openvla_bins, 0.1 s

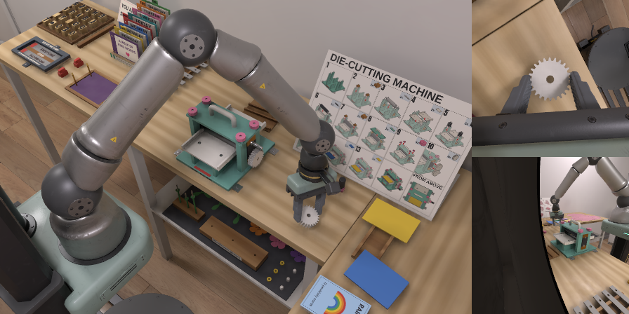R 178 138 1117, 0 81 58, -90 25 -35, 50. Camera 981, -5 -67 -74

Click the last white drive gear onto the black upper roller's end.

122 117 133 147 111 134 93
